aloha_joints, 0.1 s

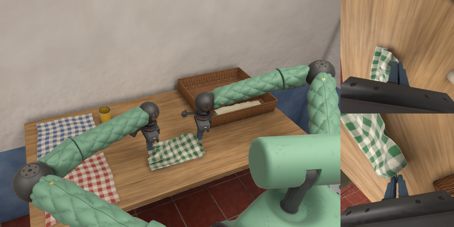R joints 113 46 -117 121 -82 73 0, 655 -171 79, 0 0 -100, 94 -34 0, 7. L joints 93 38 -93 113 91 -88 -19, 699 79 79, 0 0 -100, 100 -5 0, 2. Torso joints 537. Base. Camera -130 466 1019, 67 -40 -63, -48 -87 4
[1.623, 0.669, -1.620, 1.965, 1.595, -1.537, -0.331, 0.02, 1.976, 0.804, -2.043, 2.111, -1.427, 1.281, -0.005, 0.07, 0.537, 0.000, 0.000, 0.000]

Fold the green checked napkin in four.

[1.665, 0.665, -1.608, 1.955, 1.640, -1.560, -0.346, 0.02, 2.008, 0.806, -2.016, 2.094, -1.375, 1.322, -0.078, 0.05, 0.535, 0.000, 0.000, 0.000]
